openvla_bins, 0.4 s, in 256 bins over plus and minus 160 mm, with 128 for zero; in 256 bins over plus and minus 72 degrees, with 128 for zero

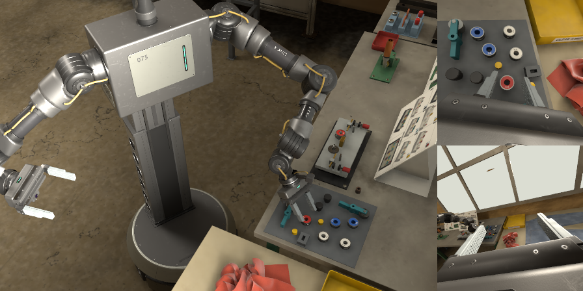R -402 126 1237, 96 21 -16, -26 75 -61, 110. L 299 228 1657, 46 86 24, -74 52 -43, 52. Camera 1435, -5 -68 -73

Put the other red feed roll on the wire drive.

128 128 128 128 128 128 255 129 142 145 128 128 128 120
